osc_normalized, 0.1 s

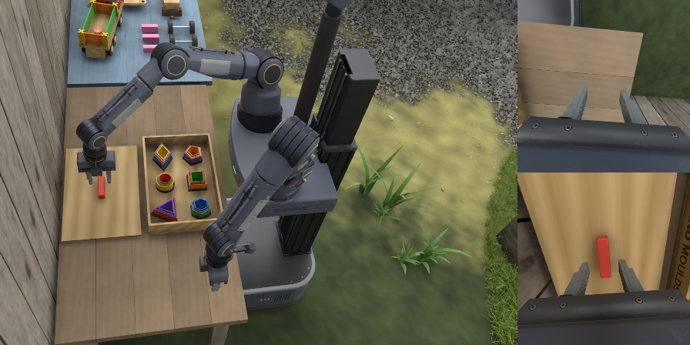R 611 25 67, 0 0 -100, -100 1 0, 46. L 301 440 131, 0 0 -100, 0 100 0, 50. Base. Camera 482 1043 1439, -23 -58 -79, -97 19 14

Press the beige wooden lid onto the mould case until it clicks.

[0.000, 0.000, -0.075, 0.000, 0.000, 0.000, 0.18, 0.000, 0.000, 0.000, 0.000, 0.000, 0.000, 0.09, 0.000, 0.000, 0.000]
